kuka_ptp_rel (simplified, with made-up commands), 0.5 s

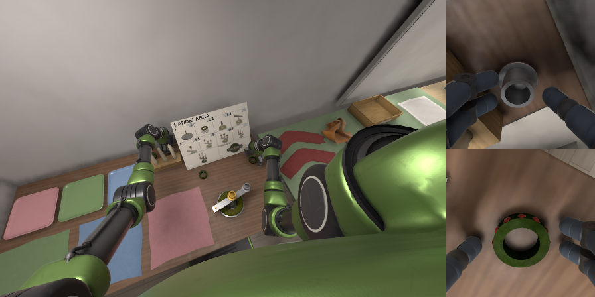R joints 26 -1 94 32 -72 120, 475 -356 18, -3 -2 -100, -87 -49 4, 70, tips 0 -44 146, 12 42 147, -12 43 147. L joints -7 35 48 28 -50 140, 710 98 49, -3 -7 -100, 81 -58 2, 39, tips 0 28 146, 12 -28 147, -12 -28 147. Torso joints 658. Base. Head -20 58. Camera 99 -24 889, 50 -18 -85, -34 -94 0

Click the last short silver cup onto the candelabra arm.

R: GRIP(70.8)
R: SET_thumb({thumb_x 0.0, thumb_y -0.1, thumb_z -1.2})
L: PTP_REL {A1 0.02, A2 0.47, A3 -1.75, A4 0.57, A5 1.11, A6 -0.86}
L: GRIP(39.5)
